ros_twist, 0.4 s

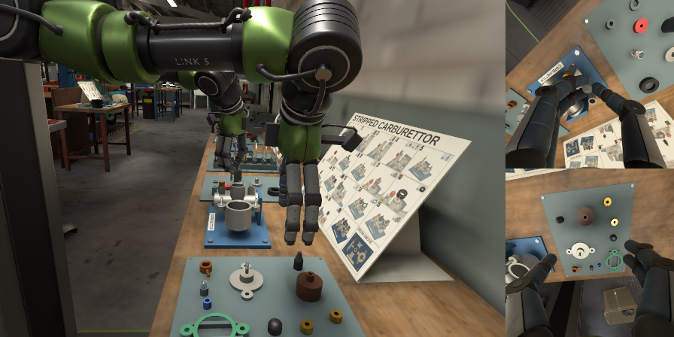R 481 -247 147, 0 0 -100, 0 -100 0, 99, tips 0 -59 145, 12 57 147, -12 57 147. L 397 102 114, -1 -2 -100, 65 76 -2, 4, tips 0 11 145, 12 -9 146, -12 -10 147. Base. Camera 388 -641 331, 8 96 -28, 100 -7 6

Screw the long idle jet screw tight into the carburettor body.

right_twist: {linear: {x: 0.000, y: -0.002, z: 0.000}, angular: {x: 0.00, y: 0.00, z: 0.00}}
right_gripper: {position: 0.099}
right_thumb: {thumb_x: 0.000, thumb_y: 0.000, thumb_z: 0.000}
right_index: {index_x: 0.000, index_y: 0.000, index_z: 0.000}
right_middle: {middle_x: 0.000, middle_y: 0.000, middle_z: 0.000}
left_twist: {linear: {x: 0.022, y: -0.041, z: -0.008}, angular: {x: 0.01, y: 0.01, z: 0.23}}
left_gripper: {position: 0.000}
left_thumb: {thumb_x: 0.000, thumb_y: 0.000, thumb_z: 0.000}
left_index: {index_x: 0.000, index_y: -0.002, index_z: 0.000}
left_middle: {middle_x: 0.000, middle_y: 0.000, middle_z: 0.000}
cmd_vel: {linear: {x: 0.000, y: 0.000}, angular: {z: 0.000}}
